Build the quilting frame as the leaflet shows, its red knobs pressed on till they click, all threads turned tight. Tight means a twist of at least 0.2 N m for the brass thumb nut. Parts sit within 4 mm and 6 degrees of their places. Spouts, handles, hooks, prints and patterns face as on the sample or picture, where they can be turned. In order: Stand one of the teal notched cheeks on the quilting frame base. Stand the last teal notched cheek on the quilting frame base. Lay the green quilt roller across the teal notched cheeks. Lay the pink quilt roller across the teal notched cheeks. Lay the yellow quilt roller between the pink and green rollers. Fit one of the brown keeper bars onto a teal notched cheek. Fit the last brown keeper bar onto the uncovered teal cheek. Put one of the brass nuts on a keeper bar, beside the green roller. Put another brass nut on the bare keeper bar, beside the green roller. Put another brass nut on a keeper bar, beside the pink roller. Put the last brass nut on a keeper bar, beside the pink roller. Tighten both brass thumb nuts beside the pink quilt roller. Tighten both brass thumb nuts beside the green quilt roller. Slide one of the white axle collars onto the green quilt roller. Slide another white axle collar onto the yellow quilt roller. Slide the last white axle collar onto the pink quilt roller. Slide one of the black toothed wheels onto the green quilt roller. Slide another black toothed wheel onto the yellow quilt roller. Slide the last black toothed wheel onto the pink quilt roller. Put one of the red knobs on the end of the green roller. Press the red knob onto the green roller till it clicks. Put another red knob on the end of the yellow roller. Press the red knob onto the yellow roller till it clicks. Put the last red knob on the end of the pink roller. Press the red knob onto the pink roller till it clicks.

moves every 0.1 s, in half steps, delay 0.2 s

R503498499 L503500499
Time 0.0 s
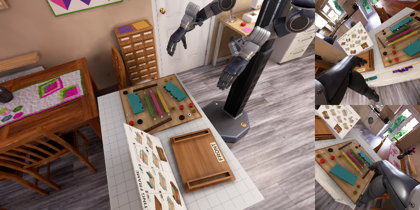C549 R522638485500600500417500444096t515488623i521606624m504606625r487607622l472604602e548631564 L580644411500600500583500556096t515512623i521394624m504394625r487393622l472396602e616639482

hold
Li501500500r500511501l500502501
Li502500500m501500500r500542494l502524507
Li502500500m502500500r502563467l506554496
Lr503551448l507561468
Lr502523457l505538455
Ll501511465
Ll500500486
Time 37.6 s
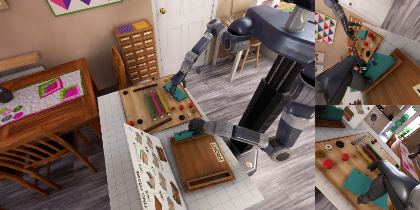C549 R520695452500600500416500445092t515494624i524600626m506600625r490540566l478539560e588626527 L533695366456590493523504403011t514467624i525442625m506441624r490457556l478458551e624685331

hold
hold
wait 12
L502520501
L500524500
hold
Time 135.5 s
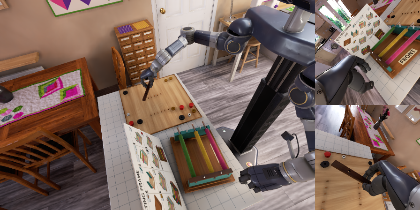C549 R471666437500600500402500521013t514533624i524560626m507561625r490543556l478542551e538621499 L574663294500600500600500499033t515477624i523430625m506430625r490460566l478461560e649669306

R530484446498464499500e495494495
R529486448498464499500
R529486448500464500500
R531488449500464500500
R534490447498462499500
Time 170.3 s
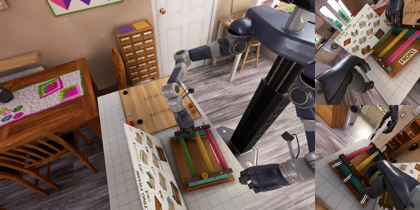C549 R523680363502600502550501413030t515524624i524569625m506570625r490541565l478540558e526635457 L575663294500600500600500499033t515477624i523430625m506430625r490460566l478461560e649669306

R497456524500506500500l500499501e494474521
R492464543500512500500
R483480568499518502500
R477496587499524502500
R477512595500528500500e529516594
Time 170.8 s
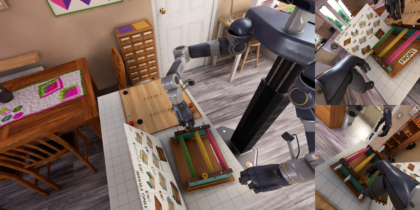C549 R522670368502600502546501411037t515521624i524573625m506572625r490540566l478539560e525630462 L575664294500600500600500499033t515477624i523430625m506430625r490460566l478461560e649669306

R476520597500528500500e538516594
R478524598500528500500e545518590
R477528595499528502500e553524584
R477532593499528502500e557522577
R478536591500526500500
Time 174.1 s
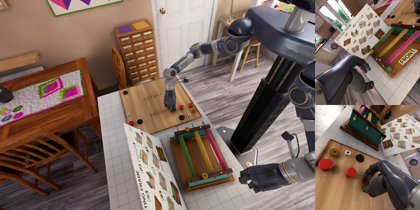C549 R507706421500600500494500400022t515528624i524565625m506564625r490540566l479539559e557652504 L575663294500600500600500499033t515477624i523430625m506430625r490460566l478461560e649669306

Rt502518495i499489497m500492497r500500497
Ri499488497m500492497r500500497l501500498
Rr500500497l500500498
Ri498489497r500500497l500500498
R502498501
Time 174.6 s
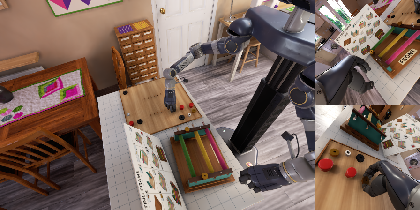C549 R507706421500600500494500400018t514530624i524564625m506562624r490540561l479539555e557652504 L574663294500600500600500499033t515477624i523430625m506430625r490460566l478461560e649669306

R502490501t503518494r500501497l500501498
R502476501
R504456495
R508442486r500501499l500501499
R516430465500498500500e470466496
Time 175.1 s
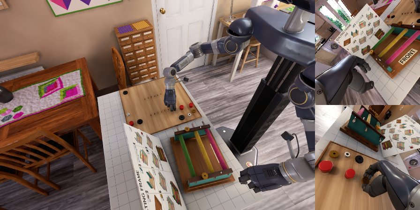C549 R508703420500600500494500400018t515530624i524564625m507562624r490540557l479540552e557651505 L574663294500600500600500499033t515477624i523430625m506430625r490460566l478461560e649669306

R524426445500496500500e456460485
R531428430500496500500t503518494m499492497r499501499l500501499e449464473
R535436421500496500500e446468462
R536442417500496500500e445470453
R539448415498494499500e445470445
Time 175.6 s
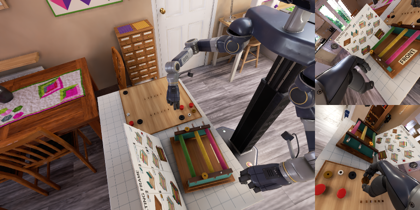C549 R514682404500600500497500400018t515530624i524564625m506562624r490542556l478542551e545641500 L574663294500600500600500499033t515477624i523430625m506430625r490460566l478461560e649669306

R540454412498494499500
R540458410500494500500
R540464410500494500500e454472420
R541466408e460470416
R542472406498496499500e467474413
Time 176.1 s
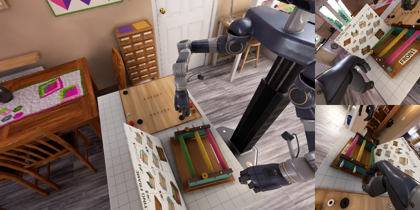C549 R525670380500600501502501400018t515530624i524564625m506562624r490542556l478542551e531633481 L574663294500600500600500499033t515477624i523430625m506430625r490460566l478461560e649669306

R542476406498494499500e474478403
R542478406499494502500e481482405
R542482406499494502500e489480401
R542488404498494501500e497482401
R542492404498494499500e506486400
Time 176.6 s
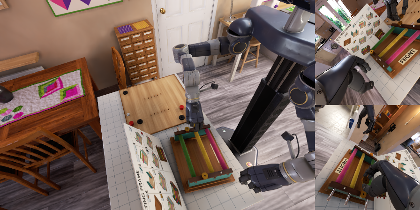C549 R536664353500600501507501400018t515530624i524564625m506562624r490542556l478542551e524626454 L574663294500600500600500499033t515477624i523430625m506430625r490460566l478461560e649669306

R542494404500494500500e514488400
R542500406500494500500e522492402
R542506406498494501500e529496404
R541512408498494501500e536498410
R539522413498494501500
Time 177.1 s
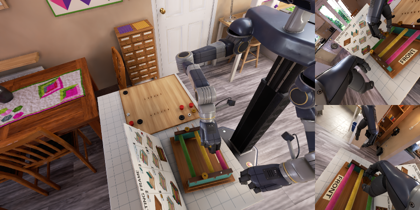C549 R546664328500600501513501401018t515530624i524564625m506562624r490542556l478542551e527623432 L575664294500600500600500499033t515477624i523430625m506430625r490460566l478461560e649669306

R534532424
R523542450498498499500
R510548478
R501542496
R499528502
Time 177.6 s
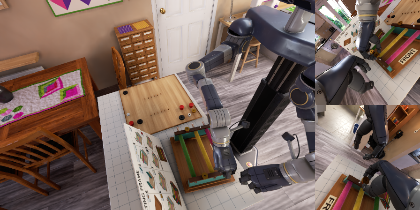C549 R554672308501600501517501401018t515530624i524564625m506562624r490542556l478542551e538625411 L575664294500600500600500499033t515477624i523430625m506430625r490460566l478461560e649669306

R501514504499500502500
hold
hold
hold
hold
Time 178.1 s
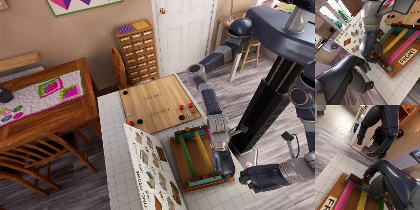C549 R555678307500600500517500401018t515530624i524564625m506562624r490542556l478542551e539629410 L575663294500600500600500499033t515477624i523430625m506430625r490460566l478461560e649669306

hold
hold
R501498504
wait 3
R499498504499500496500
R497500503498500493500
R497506503498500493500
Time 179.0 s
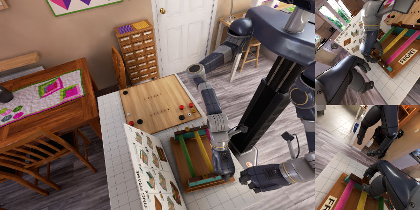C549 R554678308500600500517500401018t515530624i524564625m506562624r490542556l478542551e539629410 L575663294500600500600500499033t515477624i523430625m506430625r490460566l478461560e649669306

R499510502e501500498
R501510502e501498496
R501508502
R503506503
R501502502
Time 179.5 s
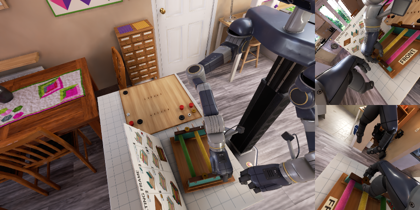C549 R554680308504600499517499401018t515531624i524564625m506562624r490542556l478542551e539630411 L575663294500600500600500499033t515477624i523430625m506430625r490460566l478461560e649669306

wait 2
Rt501509498i499494499m500496499
Rt499500500i500499500m500499500
Rt500498500i500501500m500501500
Rt500498500i500503500m500503500
Rt500497500i500504500m500504500
Rt500497500
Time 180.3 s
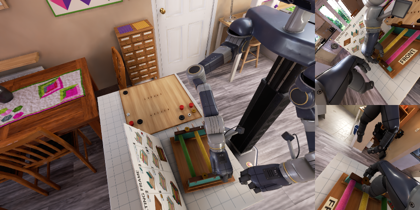C549 R554681308504600499517499401022t515528624i524566626m506564625r490542556l478542551e539631411 L575663294500600500600500499033t515477624i523430625m506430625r490460566l478461560e649669306

Ri500503500m500503500r500499502l500499502
Rm500503500r500499503
Rt500499500r500499507l501498505
Rr500499506l501499503
Rl501498504
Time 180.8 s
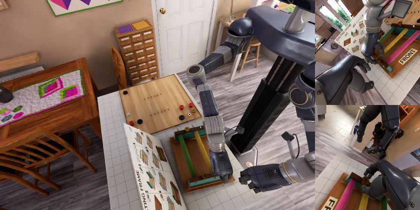C549 R554681308504600499517499401029t515525624i524570626m506569625r490541558l478541553e539631411 L575663294500600500600500499033t515477624i523430625m506430625r490460566l478461560e649669306

Rr500500502l501499503
Rt500499500r500500502
Rr500500502l500500502
hold
R501492502
R501482502
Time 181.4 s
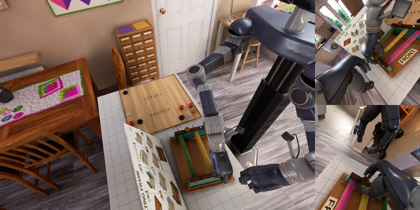C549 R554681308504600499517499401031t514524624i524570626m506569625r490540566l479539559e539631411 L575663294500600500600500499033t515477624i523430625m506430625r490460566l478461560e649669306

R503468505t501497500i499503499m500504500
R502456509
R499454525500496500500i500502500
R496462549500492500500
R491474574500490500500e465498559
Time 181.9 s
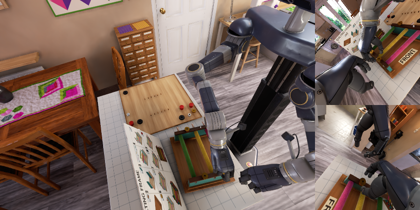C549 R554672310504600499518499402037t515521624i523573625m506573625r490540566l478539559e537627413 L575663294500600500600500499033t515477624i523430625m506430625r490460566l478461560e649669306

R489488597500486500500e460506582
R490498609500484500500e463512591
R489504611502484501500
R490508609502484501500
R491512610500482500500
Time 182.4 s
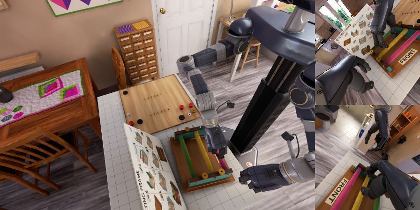C549 R551669332503600499529498404037t515521624i524573626m506573625r490540566l478539559e528628430 L574663294500600500600500499033t515477624i523430625m506430625r490460566l478461560e649669306

R490514609500482500500e496522595
R490514609502484501500
R489518611502484501500
R490520609501482502500e521528595
R490520607500482500500e526520593
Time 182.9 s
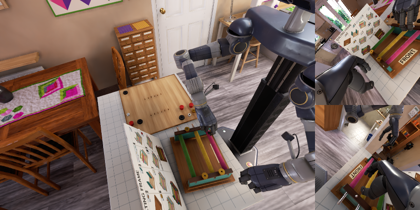C549 R547673364502600500544499410037t515521624i524573626m506573625r490540566l478539559e527637462 L575663294500600500600500499033t515477624i523430625m506430625r490460566l478461560e649669306

R488522607500484500500
R488524609502484501500
R490526607502484501500e547518582
R491532605502484501500e551516577
R490540601502484501500e555516570
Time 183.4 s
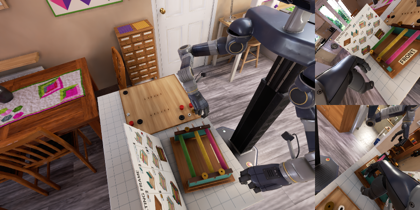C549 R544678391501600500556499417037t515521624i524573626m506573625r490540566l478539559e535642483 L575663294500600500600500499033t515477624i523430625m506430625r490460566l478461560e649669306

R492546585502486501500e551518554
R495550561500490500500e541518537
R496548536
R498536514502498501500
R501522502
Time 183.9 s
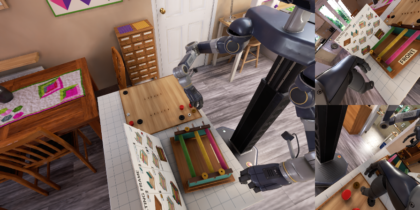C549 R542692413500600499566499425037t515521624i524573626m506573625r490540566l478539559e551648501 L575663294500600500600500499033t515477624i523430625m506430625r490460566l478461560e649669306

R502508501
hold
hold
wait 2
R502500499
hold
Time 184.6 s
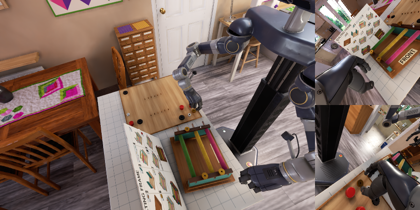C549 R542695413500600500566500425037t515521624i524573626m506573625r490540566l478539559e551649501 L575663294500600500600500499033t515477624i523430625m506430625r490460566l478461560e649669306

hold
hold
R502506501
R500516500
R500526500
R502534499
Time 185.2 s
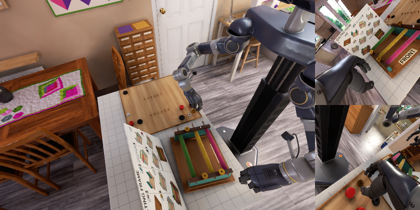C549 R542696413500600500566500425037t515521624i524573626m506573625r490540566l478539559e551650500 L575663294500600500600500499033t515477624i523430625m506430625r490460566l478461560e649669306

R502536501
R502532501t500503501i500495500m500497501
R502524501t500511501i500489500m500489501
R501516502i500494500m500489500
R501508502t500505500i500494500m500494500
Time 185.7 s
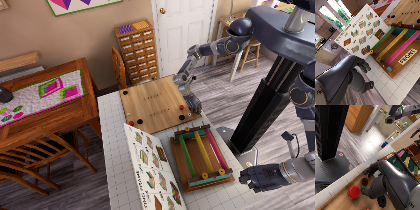C549 R542705413500600500566500425029t515524625i524568626m506570626r490540566l478539559e553654499 L574663294500600500600500499033t515477624i523430625m506430625r490460566l478461560e649669306

Rt500503499i499497499m500498499
Rt501511496i499493498m500495497r500501498l501501499
Rt502520493i498490497m500491496r500500497l501500497
Rt501515495i499493498m500494497r500500497l501500497
Rm500494498r500500497l501500497
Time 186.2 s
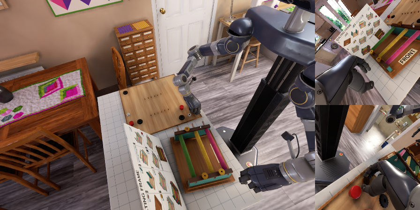C549 R542706413500600500566500425019t515529624i524563625m506564625r490541565l479539558e554655499 L575663294500600500600500499033t515477624i523430625m506430625r490460566l478461560e649669306

R502500501r500500497
Rr500500497l500500498
R502498501
R502488501r500501497l500500498e493490502
R502476501
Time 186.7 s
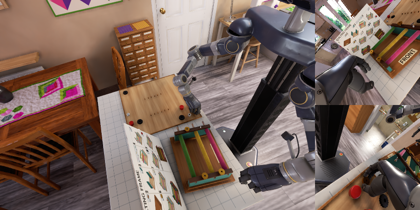C549 R542706413500600500566500425018t515530624i524563625m506564625r490540560l479539554e554655499 L575663294500600500600500499033t515477624i523430625m506430625r490460566l478461560e649669306

R501458496
R501440490500504500500t501513497r500501498l500501499
R503428468500510500500
R503422447500516500500t501514496i499492497m500493497l500501499e456470473
R504424428500520500500t501516495i498491497m500492497r499501499l500501499e445466459
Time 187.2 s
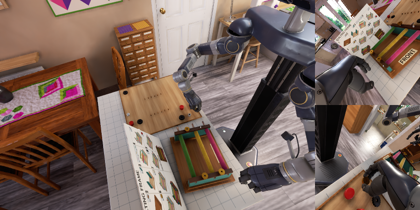C549 R541695411500600500564500423019t515530624i524563625m506564625r490541557l479540552e551651499 L574663294500600500600500499033t515477624i523430625m506430625r490460566l478461560e649669306

R502430420500524500500t502519494i498490497m500491497e445468447
R504436414500526500500t502520493r500501499l500501499e447468439
R504442412500528500500m500491496e448464433
R505448410500528500500e453464430
R502456411499528502500e461466426
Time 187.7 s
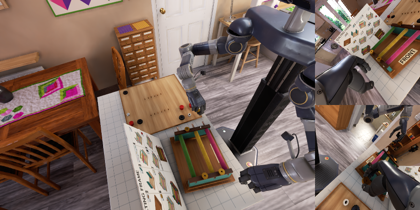C549 R542676389500600501547501412018t515531624i524563625m506564625r490542556l478542551e537642487 L574663294500600500600500499033t515477624i523430625m506430625r490460566l478461560e649669306

R503474424499524502500e471474434
R503496438500518500500e482486447
R502522463498512499500
R502542486498506499500t501512497i498492498m500494498
R502540499
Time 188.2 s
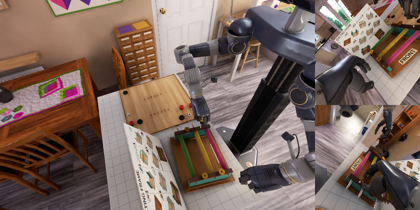C549 R542670368500600502527502404018t515531624i524563625m506564625r490543556l478542551e527634468 L575663294500600500600500499033t515477624i523430625m506430625r490460566l478461560e649669306

R501528502
R499514502
Rt502514496
hold
hold
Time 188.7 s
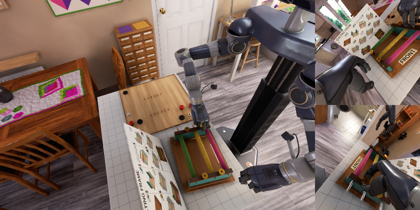C549 R542678367501600501526501403019t515530624i523563626m506564625r490543556l478542551e529639467 L575663294500600500600500499033t515477624i523430625m506430625r490460566l478461560e649669306

hold
hold
R503498505
hold
R501500504
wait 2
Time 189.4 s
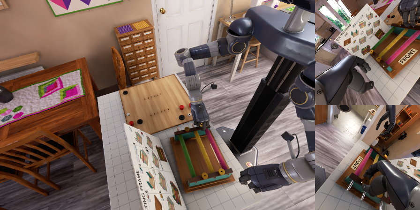C549 R542678367500600501526501403019t515530624i523563626m506564625r490543556l478542551e529639467 L575663294500600500600500499033t515477624i523430625m506430625r490460566l478461560e649669306

R499502502498500499500
R500504500497500497500
R502508501
R501510502
R501510502
R501508502
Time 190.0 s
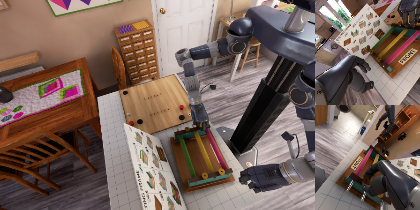C549 R542679367502600500526499403019t515530624i523563626m506564625r490543556l478542551e529640468 L575663294500600500600500499033t515477624i523430625m506430625r490460566l478461560e649669306

R501504502
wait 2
R501500502t500507498i500496499m500497499
Rt500499500i500499500m500499500
Rt500498500i500502500m500502500
Rt500498500i499503500m500503500
Rt500497500i499504500m500504500
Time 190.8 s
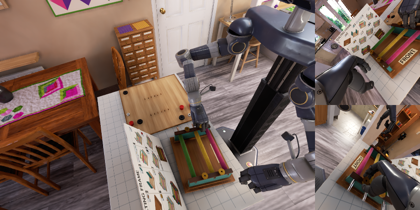C549 R542681367502600500526499403021t515528624i524564626m506565625r490543556l478542551e530642468 L575663294500600500600500499033t515477624i523430625m506430625r490460566l478461560e649669306

Rt500496500i500506500m500505500r500499502l500499501
Ri500504500m500503500r500498506l501498505
Rr500499505l500499504
Rr500499503l501498504
Rr500500502l501499504
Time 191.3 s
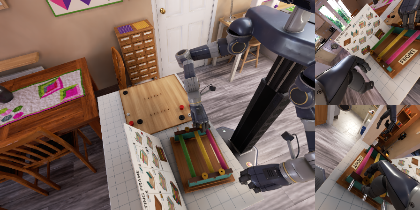C549 R542681367502600500526499403031t515524624i523570626m506570625r490541559l478540554e530642468 L575663294500600500600500499033t515477624i523430625m506430625r490460566l478461560e649669306

Rr500500502l501499504
Rr500500502
Rr500500502
Rr500500502l500500501
Rr500500502
R501494502
R501484502
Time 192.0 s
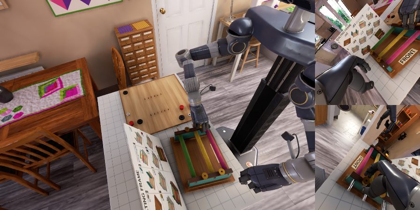C549 R542681367502600500526499403032t515524624i523570626m506570625r490541564l479539559e530642468 L575663294500600500600500499033t515477624i523430625m506430625r490460566l478461560e649669306

R501468502r500500501e490478497
R502454501
R502456501
R501466502
R501478502
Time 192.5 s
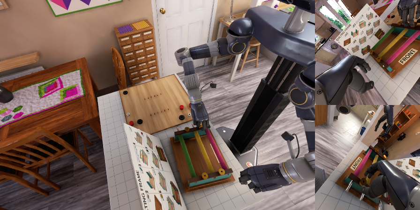C549 R542673367502600500526499403032t515524624i523570626m506570625r490541566l479539560e528637467 L575663294500600500600500499033t515477624i523430625m506430625r490460566l478461560e649669306

hold
hold
hold
R501498502
B500499501
B498491510
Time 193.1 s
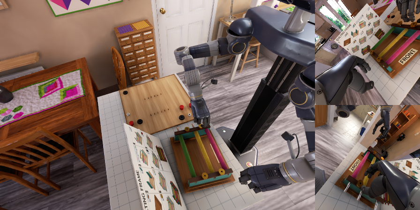C549 R542670367502600500526499403032t515524624i523570626m506570625r490541566l479539560e527636467 L575663294500600500600500499033t515477624i523430625m506430625r490460566l478461560e649669306

B494476526
B491462542
B489456548
B490458545
B492468534
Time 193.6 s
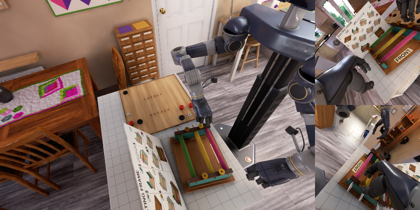C549 R545670370502600500534500406032t515524624i523570626m506570625r490541566l479539560e523636469 L584664300500600501600500509033t515477624i523430625m506430625r490460566l478461560e656669317

B496485517
hold
hold
L505502494500500500500
L503494508
